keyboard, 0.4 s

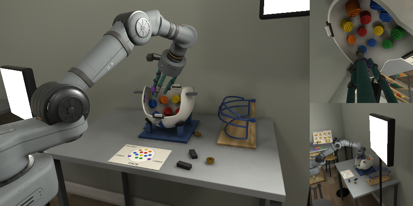R 1 245 1013, -34 77 53, 49 63 -60, 47. Base. Camera 437, -2 29 96, 100 7 0

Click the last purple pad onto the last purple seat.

> a15 f32 s18 k3 e3 j11 x5
